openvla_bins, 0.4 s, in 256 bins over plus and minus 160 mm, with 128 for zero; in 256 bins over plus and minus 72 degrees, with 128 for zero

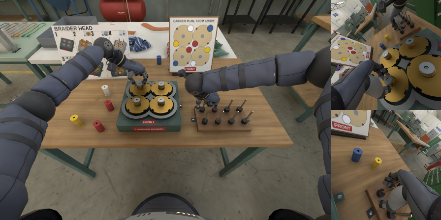R 182 -20 654, 0 62 78, 85 -42 33, 44, tips 15 17 124, 24 76 126, 7 77 125, -10 41 66, -22 40 59. L -133 -134 692, 1 61 79, -96 22 -16, 19, tips 15 -30 124, 24 -67 125, 5 -62 124, -10 -41 61, -21 -40 55. Base. Head 0 52. Camera 571, 0 -62 -79

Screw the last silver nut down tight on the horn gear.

128 128 128 128 128 128 118 128 128 128 128 128 128 128 128 128 128 128 128 128 128 128 129 129 128 128 146 150 11 128 124 127 127 130 127 129 130 127 127 127 127 128 127 127 128 128 128 128 128
